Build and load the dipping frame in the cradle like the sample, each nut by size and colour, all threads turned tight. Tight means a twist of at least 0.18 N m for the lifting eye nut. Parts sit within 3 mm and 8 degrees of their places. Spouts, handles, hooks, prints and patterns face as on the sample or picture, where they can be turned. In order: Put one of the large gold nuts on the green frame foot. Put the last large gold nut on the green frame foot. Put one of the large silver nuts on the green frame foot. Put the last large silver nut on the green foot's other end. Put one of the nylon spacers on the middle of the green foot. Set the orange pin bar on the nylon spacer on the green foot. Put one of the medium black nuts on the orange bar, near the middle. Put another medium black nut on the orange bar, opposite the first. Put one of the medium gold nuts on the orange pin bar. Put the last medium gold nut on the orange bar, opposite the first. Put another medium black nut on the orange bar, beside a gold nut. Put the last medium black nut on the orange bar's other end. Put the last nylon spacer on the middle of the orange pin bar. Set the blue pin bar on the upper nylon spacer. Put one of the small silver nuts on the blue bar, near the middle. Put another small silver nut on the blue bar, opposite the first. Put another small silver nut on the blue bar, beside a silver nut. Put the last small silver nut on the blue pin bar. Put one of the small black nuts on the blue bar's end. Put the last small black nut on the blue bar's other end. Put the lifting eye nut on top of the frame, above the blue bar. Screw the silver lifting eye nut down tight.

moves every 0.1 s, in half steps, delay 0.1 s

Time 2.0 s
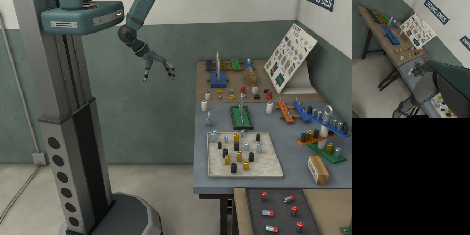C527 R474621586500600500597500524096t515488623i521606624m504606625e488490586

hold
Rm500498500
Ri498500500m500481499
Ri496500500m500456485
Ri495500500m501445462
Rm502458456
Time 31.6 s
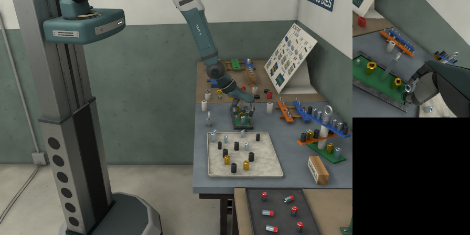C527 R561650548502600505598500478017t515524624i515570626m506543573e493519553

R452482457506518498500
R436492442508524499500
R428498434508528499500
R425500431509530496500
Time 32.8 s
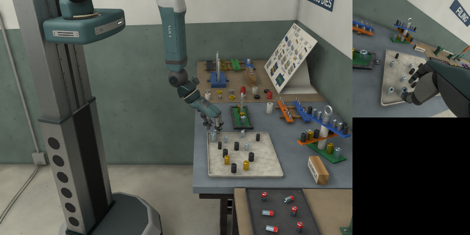C527 R527648517514598516576500435017t515525624i515569626m506543574e485510530

hold
R499500498
hold
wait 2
R501516504
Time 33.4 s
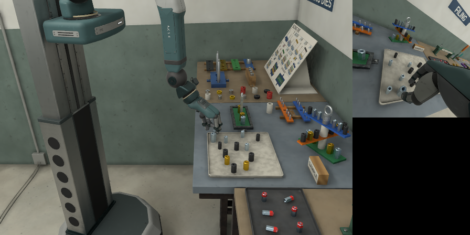C527 R527648516514598516576500435017t515525624i515569626m506543574e485510529

R505530507
R505532507500498500500
R504522505
R501512504
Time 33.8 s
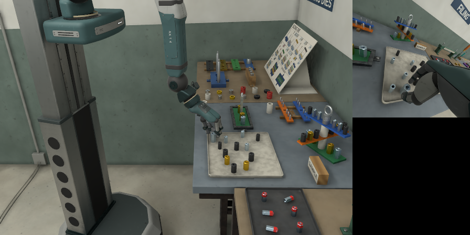C527 R528653518514598516577500436017t515525624i515569626m506543574e486515530

hold
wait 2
Rt500505500i500494500
hold
Ri500493500
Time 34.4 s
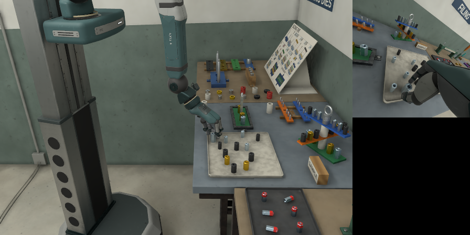C527 R528654518514598516577500436013t515527624i515567626m506543574e486516530

Rt500504500i501493500
Rt500504500i501493500
Rt499501500i500498499
Rt500503499i501494498
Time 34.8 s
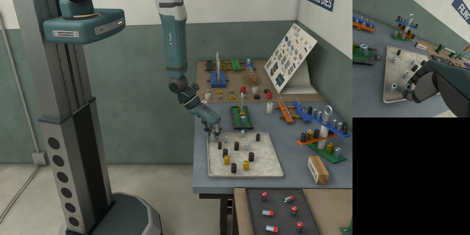C527 R528654518514598516577500436007t515530625i516561627m506543574e486516530

Rt500507498i501491497m500500497
Rt501511497i501489497
Rm500500497
R500490500t502512497i502489497m500500497
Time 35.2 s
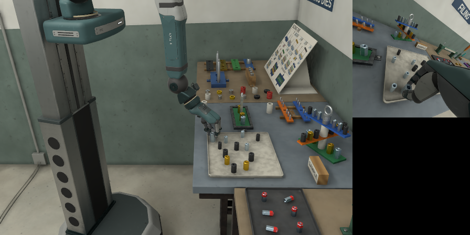C527 R528654518514598516577500436006t515530624i516559626m506544572e486516530

R500474500m500500497
R504458511500498500500m500500497
R511448532501492502500
R519454559501486502500t501511497m500500497
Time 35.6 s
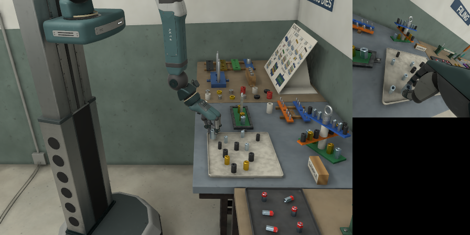C527 R528648519514598516577500437006t515530624i516559626m506544568e486509532

R529472583500480500500
R533488599500478500500
R535494602500476500500m500500497
R533496603500476500500
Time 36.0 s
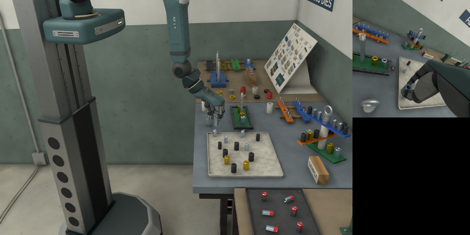C527 R534643536511598518585500448006t515530624i516559626m506544566e489505544

R534496605500476500500
R534496607502478499500m500501498
R535498604502478499500
R539498603500478500500
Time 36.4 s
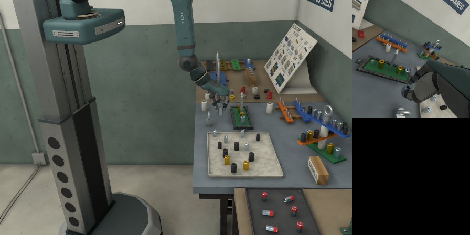C527 R540642554508598519592500461006t515530624i516559626m506544563e491505554

R545500601500478500500
R556502592500482500500
R568508578502486499500
R572512557502490499500
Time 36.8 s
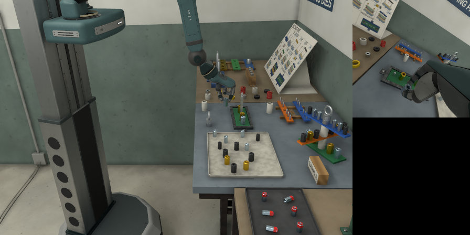C527 R549642574505598520597500475007t515530624i516559626m506545562e493507567

R565512534500494500500
R549508519
R530506510
R515502505
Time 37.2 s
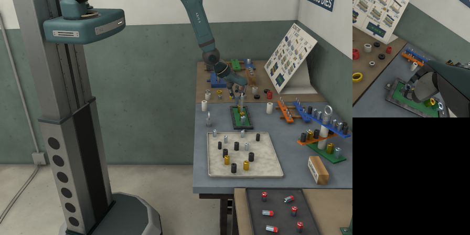C527 R562645582503598520598501480007t515530624i516559626m506545562e493514571

R504502500499500498500
R502498499t502511497
hold
hold
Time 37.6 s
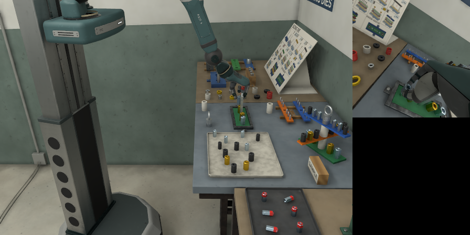C527 R564645583504598520598500481007t516530624i516559626m506545562e494516571

hold
R502506499
R504512499
R504514499
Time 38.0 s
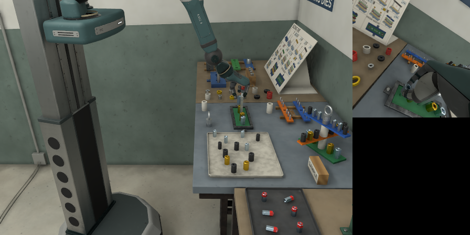C527 R564646583504598520598500481007t516530624i516560626m506545562e494517571

R500516500
R500522500
R500526500
R499524498
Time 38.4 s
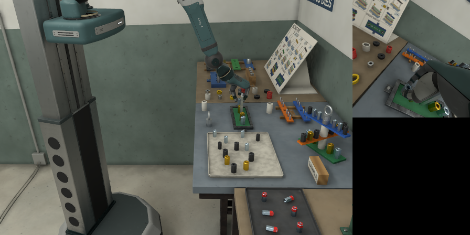C527 R565650583504598520598500480007t516530624i516560626m506545562e494521571

R499518498
hold
hold
hold
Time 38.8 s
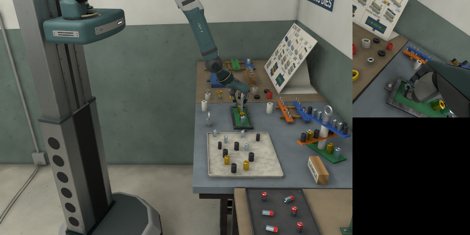C527 R564653583504598520598500480007t516530624i516559626m506545562e494524571

hold
Rt501505499i501494499
Rt501500500i500499500
Rt500498500i500502500
Rt500496500i500504499
Rt499490500i499513499m500500502
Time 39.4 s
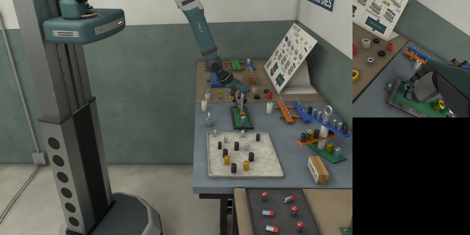C527 R564653583504598520598500480009t516528625i516561626m506545562e494524571

Rt499490500m500499507
Rt499496500i499507500m500499506
Rt500501500m500500506
R498490501m500500506
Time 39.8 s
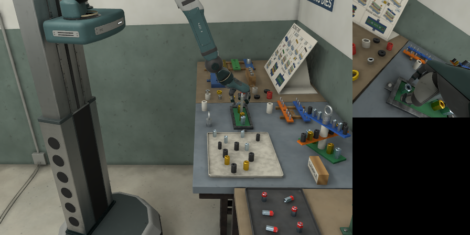C527 R564653583504598520598500480023t515520625i515572626m506544568e494524571

R494474502
R475464503502500499500
R444466505
R415472508504502500500m500500501
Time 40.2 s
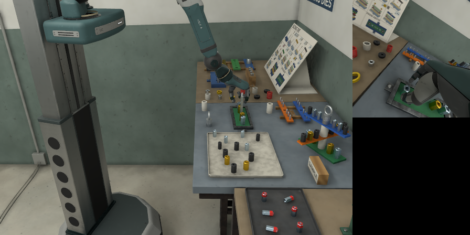C527 R561648583505598521598500480020t515522625i515572626m506544573e494516572

R399480511504502500500
R393490513504500500500
R391502513504500500500
R401510512
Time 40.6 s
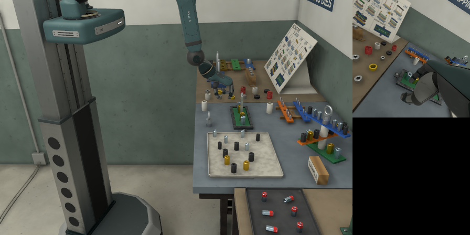C527 R541644585505597523598500479020t515522625i515572626m507544574e492508574

R420512510
R445512509502498499500
R465508505
R484504502
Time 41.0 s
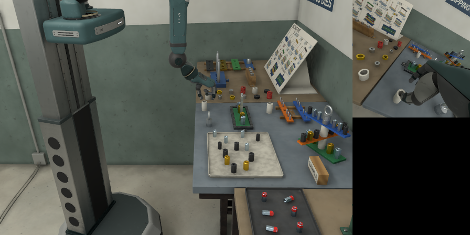C527 R527646587505597525598500480020t515522625i515572626m507544574e492508576

R494502500
hold
hold
hold
hold
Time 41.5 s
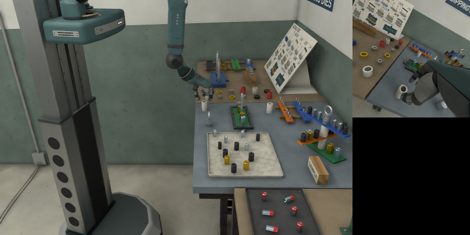C527 R524647587505597525598500480020t515522625i515572626m507544574e492509576

R502514506
R502528510
R502530510501498502500
R501520508500498500500
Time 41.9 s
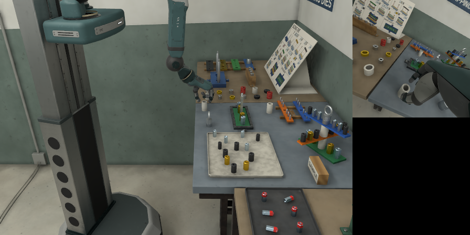C527 R525651588505597526598500481020t515522625i515572626m507544574e493512577

R500510504
hold
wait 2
Rt500506500i500494500
hold
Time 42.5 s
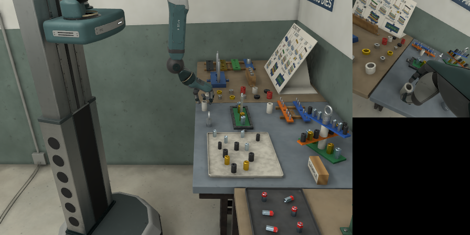C527 R525653589505597526598500481020t515522625i515572626m507544574e493515577

Rt500506500i500493500
Rt499505500i500493500
Rt499505500i500493500
Rt500503499i501496499
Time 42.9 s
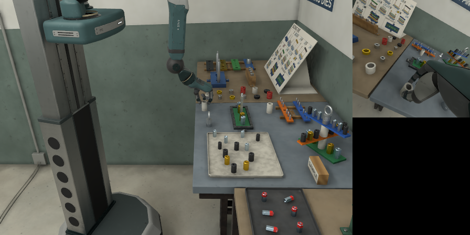C527 R525653589505597526598500481011t515528625i515565626m507544574e493514577

Rt501507497i501493497m500500498
Rt502511496i502489496m500500497
R502490499
R503472497t502511497m500500497
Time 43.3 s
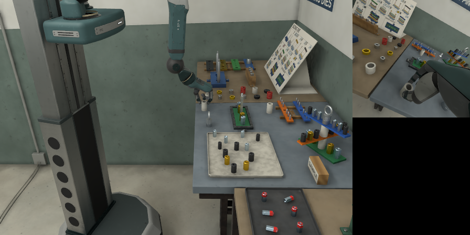C527 R525653589505597526598500481010t515529624i515563625m507544573e493515577

R515452490500502500500m500500497
R532438478500506500500m500500497
R552426468500508500500
R562422460500510500500m500500497
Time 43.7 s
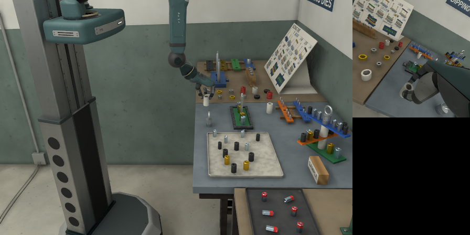C527 R529642586506597525598500479009t516529624i515563625m507544569e491503574

R569420457500512500500
R574422453500512500500
R581432448500512500500m500500497
R587446443500512500500
